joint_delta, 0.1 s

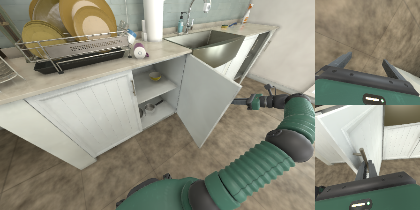R joints 94 49 27 53 37 87 82, 351 -682 731, 80 28 -54, 33 -95 0, 10. L joints 129 53 22 137 -25 -8 24, 76 486 323, 33 15 -93, 84 40 36, 110. Torso joints 205. Base. Head -26 45. Camera 103 -36 1196, 64 -31 -70, -43 -90 0

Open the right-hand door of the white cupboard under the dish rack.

R500502500499500500499511 L500499500501500500500500 B500500500
